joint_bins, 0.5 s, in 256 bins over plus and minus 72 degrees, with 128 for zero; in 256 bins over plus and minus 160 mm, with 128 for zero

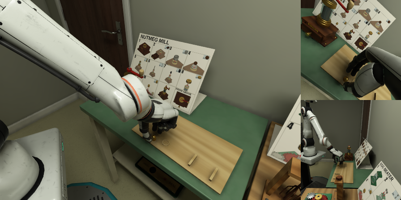R joints 15 2 137 57 32 -110, 504 -5 48, 0 0 -100, 86 50 0, 30, tips 21 41 177, 33 92 179, 9 92 178, -14 57 94, -30 55 85. Torso joints 453. Base. Camera 330 -362 513, 33 72 -61, 90 -43 -2

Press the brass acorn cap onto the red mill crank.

128 133 128 137 126 119 53 128 131 128 128 125 128 128 126 129 128 128 128 128 128 128 128 128 128 128
